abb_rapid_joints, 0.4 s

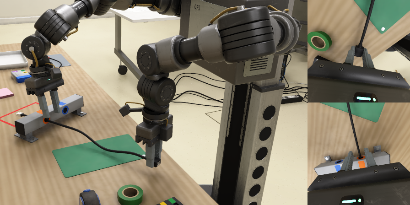R joints 101 -8 -137 43 -53 52 33, 659 -52 77, -10 17 -98, 86 51 0, 34. L joints 106 38 -121 117 -65 2 107, 465 277 44, 0 0 -100, -86 -51 0, 23. Torso joints 668. Camera 872 1025 601, -43 -80 -41, -89 46 4
T_ROB_R: MoveAbsJ [101.2,-7.9,-136.9,43.4,-52.7,51.5,32.9], vmax, fine, tool0;
T_ROB_R: g_MoveTo 34.3;
T_ROB_L: MoveAbsJ [106.2,38.0,-121.4,116.8,-65.5,2.2,106.6], vmax, fine, tool0;
T_ROB_L: g_MoveTo 23.0;
Set_torso [668.2];

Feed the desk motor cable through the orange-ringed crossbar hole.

T_ROB_R: MoveAbsJ [105.7,-8.6,-134.6,46.1,-55.6,52.8,34.1], vmax, fine, tool0;
T_ROB_L: MoveAbsJ [102.2,31.2,-121.8,110.1,-62.2,1.3,107.0], vmax, fine, tool0;
T_ROB_L: g_MoveTo 0.0;
